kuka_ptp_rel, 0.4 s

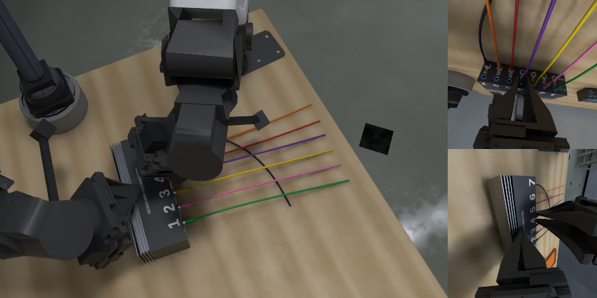R joints 49 7 126 10 63 58, 224 58 58, 1 69 -72, -1 72 69, 0. L joints 33 -14 136 43 60 -61, 229 126 44, -8 -54 -84, 99 -15 0, 16. Camera 496 88 643, -41 17 -90, 47 88 -4

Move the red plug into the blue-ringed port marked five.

L: PTP_REL {A1 0.01, A2 -0.05, A3 -0.83, A4 2.07, A5 0.07, A6 0.00}
L: GRIP(16.1)
